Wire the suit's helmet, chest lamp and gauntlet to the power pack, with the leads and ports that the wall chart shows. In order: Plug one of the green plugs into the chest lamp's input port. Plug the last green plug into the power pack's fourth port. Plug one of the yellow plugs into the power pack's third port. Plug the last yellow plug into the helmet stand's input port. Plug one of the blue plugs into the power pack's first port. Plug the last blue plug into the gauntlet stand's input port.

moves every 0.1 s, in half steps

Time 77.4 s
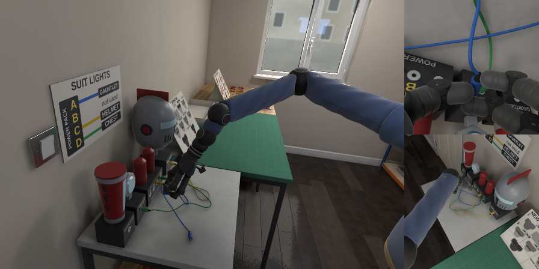C524 R478654451447583481521491403000t500491658i515519663m485499657e614553521

R457480540502558501500m500490494
R466482529502546501500
R477486520503534500500
R490490510503518500500
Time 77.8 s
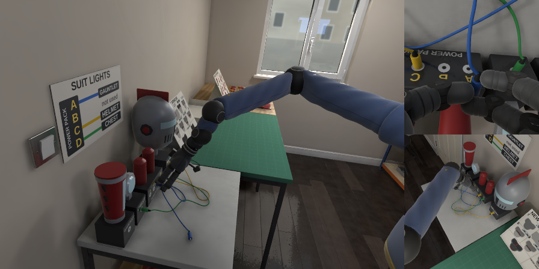C524 R472652458444583498491491401000t500491658i515519663m485499657e609551518

R497494500t500516489i500480488m500491494
Rt500515490i500480489m500492495
Rt500512492i500483491m500494497
R501500496t500509494i500486492m500497498
R500512497501500496500t500508495i500487493m500498499
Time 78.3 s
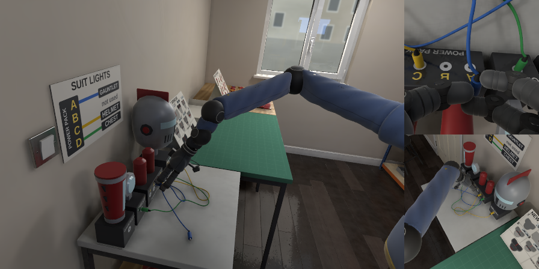C524 R471652458444583499490492401000t500491658i515518663m485499658e607551517

R500528497501500493500
R497542497499502492500
R497548497498502490500e473516486
R494544498499500489500e470516483
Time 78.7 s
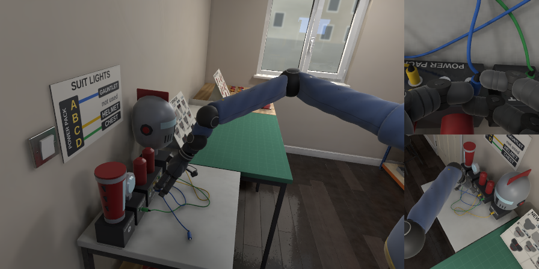C524 R471660458449586498489491401000t500491658i515518663m485500658e603553515

R493532499499500492500e471514485
R494520498
R496508499501500498500
R498502499
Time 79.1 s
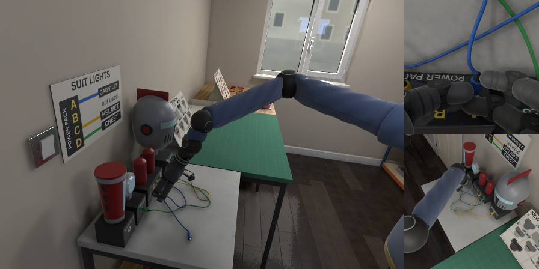C524 R469666459453588498489491401000t500490658i515518663m485500658e599555513

hold
hold
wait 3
R504496498
hold
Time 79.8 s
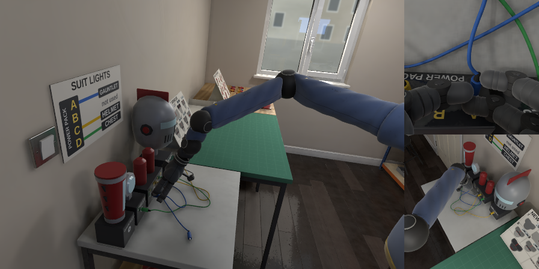C524 R469666459453588498489492401000t500490658i515518663m485500658e599555512

hold
hold
R497496500500502503500
R494496501499502504500
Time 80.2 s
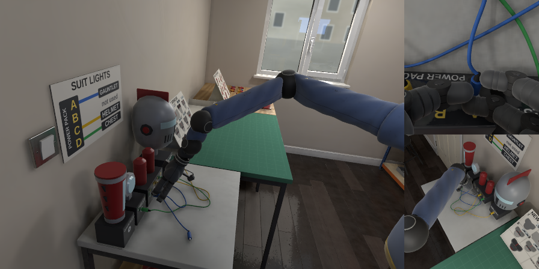C524 R469666459452588498488492401000t500490658i515518663m485500658e599555513

R493496499499502504500
R491496498
R491496498
R490496500500500503500
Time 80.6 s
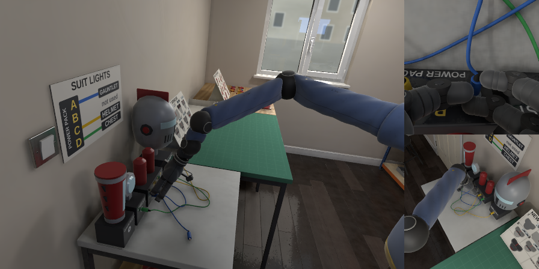C524 R467666459451587498487491401000t500491658i515518663m485500658e599556512

R491496498503500515500t500510493i500485492m500495497
R493496499506500528500t500512492i500484491m500494496
R492494501505500532500t500514491i500482490m500492495
R490494502505502529500t500515490i500480489m500491495
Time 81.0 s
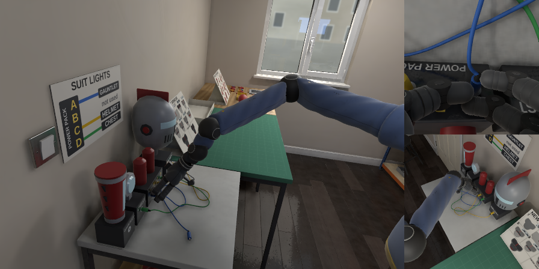C524 R466666460437578501489492401000t500491658i515518663m485499657e604560516

R486494502505502522500t500517488i500479488m500490494
R487496500503500515500t500518487i500478487m500489493e508510506
R487494500e500504503
Ri500478488e497506500
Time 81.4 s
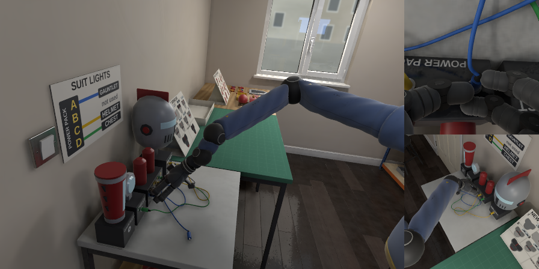C524 R465666460431573502490493401000t500491658i515519662m485499657e607562518

hold
hold
R494494501t500515490i500480489m500493495
R501496498t500505495i500487493m500503499
Rt500493500i500496496m500514502
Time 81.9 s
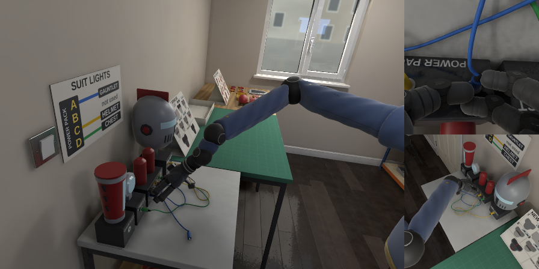C524 R465666459431572502490493401000t500491658i515519663m485500657e608563518

R501496498t500489501i500500498m500518503
Rt500488502i500501498m500516503
Rt500494501m500510502
R505488497m500506501
